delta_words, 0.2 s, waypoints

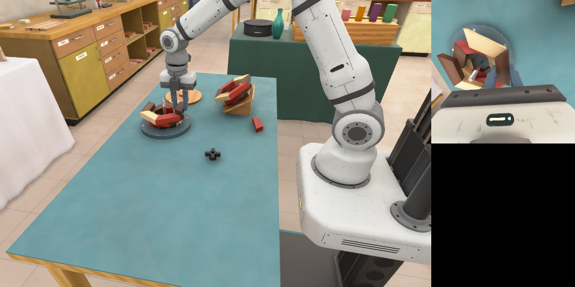R -122 425 803, 0 100 -1, 98 0 -18, 27. Base. Camera 513, 0 59 81, 100 0 0

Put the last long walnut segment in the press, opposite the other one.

R left 2 down 10 close 27 B500500500
